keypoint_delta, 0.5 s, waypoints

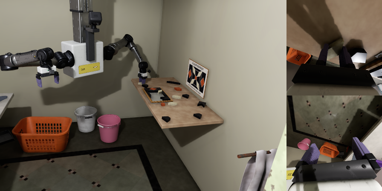R -544 506 1322, 0 100 0, -69 0 -73, 94. L 36 790 2240, 0 100 1, 59 1 -81, 33. Base. Camera 1636, 2 39 92, 100 -6 0

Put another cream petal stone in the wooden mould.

R500500500 L504468489494500506504500493 B501501500
